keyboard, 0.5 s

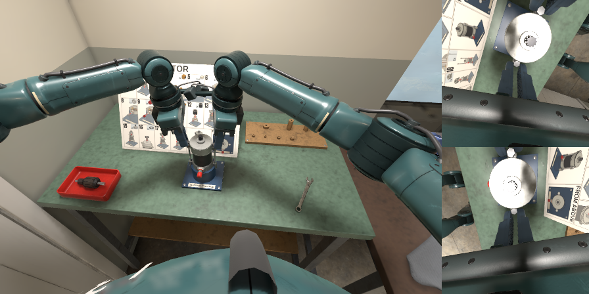R -8 395 402, -15 99 -1, -6 0 100, 9. L -103 395 410, 15 99 1, 6 0 -100, 9. Base. Head 6 46. Camera 1398, 0 72 70, 100 0 0

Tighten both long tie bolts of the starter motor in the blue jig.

R> a1 s4 e23 z10 L> d1 w4 e23 z15
